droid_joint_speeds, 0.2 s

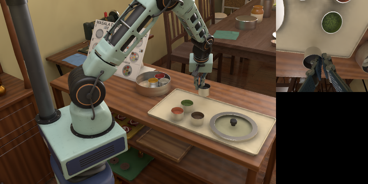R joints 17 41 25 101 -2 26 -44, 603 90 952, 25 26 -93, -72 69 0, 5. Torso joints 420. Base. Camera -225 -736 1617, 44 74 -51, 84 -54 -6

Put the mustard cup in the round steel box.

[-0.20, -0.32, 0.07, 0.18, 0.08, 0.10, 0.23, 1.00, 0.000, 0.000, 0.000, 0.00]
